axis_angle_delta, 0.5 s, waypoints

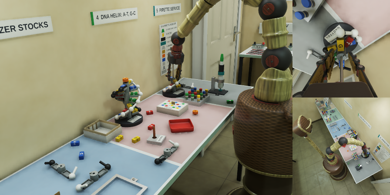R 559 -343 116, 16 -31 -94, 89 46 0, 44. Base. Camera 322 1284 603, 24 -91 -35, -97 -23 -5

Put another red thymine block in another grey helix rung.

position: -0.5 1.9 4.0; rotation: -0.03 0.00 1.00 0.3
base: 0.0 0.0 0.0
